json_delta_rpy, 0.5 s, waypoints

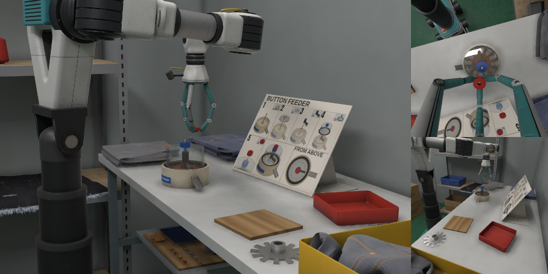R 511 126 181, 0 0 -100, 83 55 0, 26, tips 0 -19 199, 18 9 199, -16 10 199. Base. Camera -539 -1318 467, 59 79 -17, 80 -60 0

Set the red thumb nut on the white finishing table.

{"arm": {"position": {"x": 88.3, "y": -76.8, "z": -28.9}, "rotation": {"roll": -0.4, "pitch": 0.1, "yaw": -24.9}, "grip": 0.06, "thumb": {"thumb_x": 0.0, "thumb_y": 8.8, "thumb_z": -2.6}, "index": {"index_x": -7.0, "index_y": -5.9, "index_z": -2.5}, "middle": {"middle_x": 6.5, "middle_y": -7.5, "middle_z": -3.0}}, "base": {"forward": -0.1, "left": 0.0, "turn_left": 0.0}}
